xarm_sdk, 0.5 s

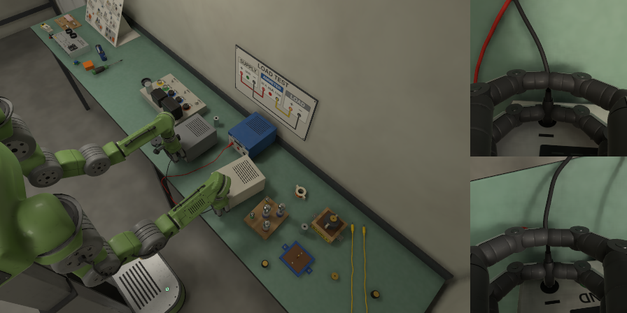R 525 -161 30, 2 12 -99, 16 98 13, 0, tips 19 -5 129, 18 4 129, -18 10 129, -18 -10 129. L 538 165 35, 0 -5 -100, -1 100 -5, 0, tips 18 5 130, 18 -5 131, -18 -11 130, -18 10 130. Base. Camera 211 -618 1245, 38 41 -83, 74 -67 0
right.set_servo_cartesian([525.0, -161.4, 30.5, 172.8, -0.2, 170.5])
right.set_gripper_position(0)
right.move_thumb(19.4, -5.0, 128.9)
right.move_index(18.4, 4.1, 128.8)
right.move_middle(-18.4, 9.8, 128.6)
right.move_ring(-18.4, -10.1, 128.5)
left.set_servo_cartesian([538.0, 164.8, 35.1, -177.4, -0.2, -179.7])
left.set_gripper_position(0)
left.move_thumb(18.2, 4.8, 129.8)
left.move_index(18.4, -5.5, 130.6)
left.move_middle(-18.4, -10.7, 130.4)
left.move_ring(-18.4, 9.9, 130.3)
base.move(0.0, 0.0, 0.0)

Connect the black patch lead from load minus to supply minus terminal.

right.set_servo_cartesian([526.2, -162.6, 29.8, 172.8, -0.2, 170.5])
right.set_gripper_position(3)
right.move_thumb(18.7, 16.7, 109.7)
right.move_index(18.4, -27.6, 98.1)
right.move_middle(-18.4, -22.4, 100.0)
right.move_ring(-18.4, 22.1, 100.2)
left.set_servo_cartesian([539.0, 164.2, 34.3, -177.5, -0.2, -179.6])
left.set_gripper_position(3)
left.move_thumb(18.1, -17.4, 109.3)
left.move_index(18.4, 28.6, 96.4)
left.move_middle(-18.4, 23.4, 98.1)
left.move_ring(-18.4, -23.4, 98.6)
base.move(0.3, -0.1, 0.1)
